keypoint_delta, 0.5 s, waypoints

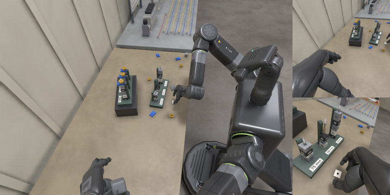R 108 808 644, -35 94 2, 6 0 100, 27, tips 15 18 124, 15 76 126, 7 44 73, -10 40 63, -21 39 57. L -135 536 137, 34 90 25, 60 0 -80, 96, tips 15 12 123, 21 -106 124, 4 -106 125, -13 -107 122, -28 -104 102. Base. Camera 871, -6 77 63, 100 8 0

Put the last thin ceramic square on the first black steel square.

R505512503501501495501501504t500500500i500500500m500500500r500500503l500500503 L500500500
